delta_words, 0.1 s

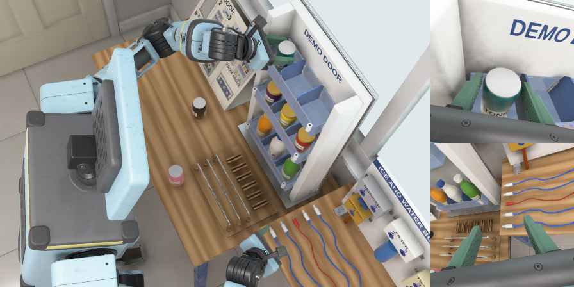R 217 1405 368, 49 66 57, 61 21 -76, 65. L 237 1132 833, 87 42 26, 28 1 -96, 59. Base. Camera 1712, 3 90 43, 100 -4 0

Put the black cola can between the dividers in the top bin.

R right 0 L left 10 up 5 near 3 B500500500
